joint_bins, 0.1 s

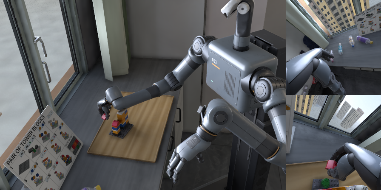R joints 16 28 -10 81 -7 -90 86, 573 -453 118, 2 0 -100, 21 -98 0, 26, tips 16 25 123, 25 66 125, 6 68 124, -13 41 58. L joints 17 62 7 131 58 -97 36, 512 326 424, 0 0 -100, -100 0 0, 96, tips 17 13 122, 29 -106 123, 6 -107 125, -18 -107 121. Torso joints 735. Base. Camera 899 954 1240, -31 -76 -58, -91 42 -7

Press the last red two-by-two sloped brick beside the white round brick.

118 131 131 149 131 125 116 29 128 128 128 128 128 128 128 128 128 128 128 128 128 128 128 128 128 128 128 255 128 128 128 128 128 128 128 128 128 128 128 128 128 128 128 128
